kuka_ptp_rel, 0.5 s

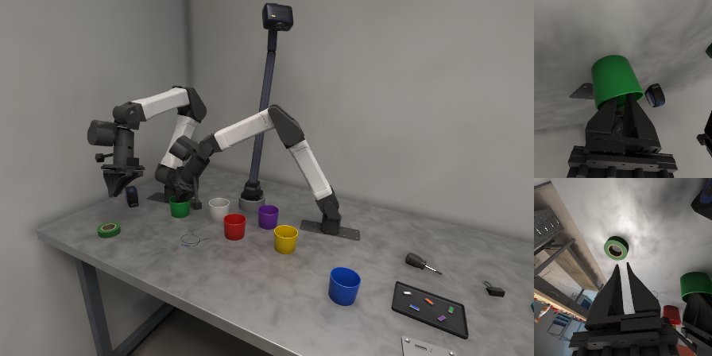R joints -20 -29 132 61 76 -100, 268 -375 104, 34 13 -93, -93 16 -32, 13. L joints 79 33 85 28 76 -61, 153 -221 46, -15 -57 -81, 61 -70 39, 13. Camera 919 284 507, -90 -23 -37, -27 96 6

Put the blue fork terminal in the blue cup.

L: PTP_REL {A1 1.17, A2 -13.30, A3 8.67, A4 5.49, A5 4.28, A6 2.71}
L: GRIP(12.9)
